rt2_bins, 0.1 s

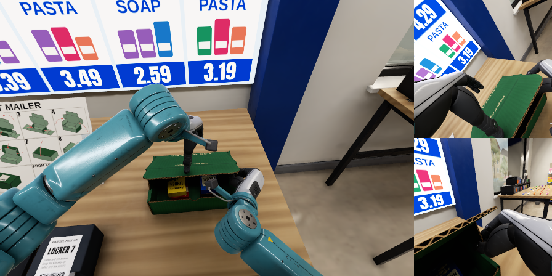R 474 -185 123, 77 11 -63, 25 -96 14, 2, tips 17 35 125, 21 53 126, 4 51 123. L 496 -63 229, 0 0 -100, -90 44 0, 93, tips 15 7 124, 21 -101 125, 4 -101 126. Base. Head -13 44. Camera 151 -19 611, 70 -17 -69, -23 -97 0

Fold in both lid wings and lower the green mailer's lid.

0 122 115 133 128 128 131 214 128 123 128 128 131 126 128 135 129 128 128 128 128 128 128 7 128 128 128 128 128 128 128 128 128 128 128 128 128 128
